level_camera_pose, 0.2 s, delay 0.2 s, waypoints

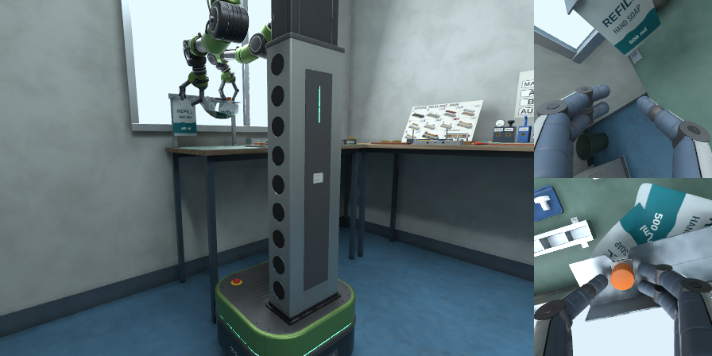R -223 -243 1638, 0 100 0, -89 0 -46, 35, tips 0 -27 145, 12 26 147, -12 25 146. L -363 -182 1283, -56 66 49, 80 59 11, 32, tips 0 25 146, 12 -24 147, -12 -24 147. Base. Camera 864, 0 15 99, 100 1 0
R444439659500600500411500454035t500500500i500500500m500500500 L409454571444566549580559511032t500500500i500500500m500500500 B500500500

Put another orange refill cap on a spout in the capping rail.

R444433659499600500411499454034 L409455571444566550580559511031i500500499 B501500500
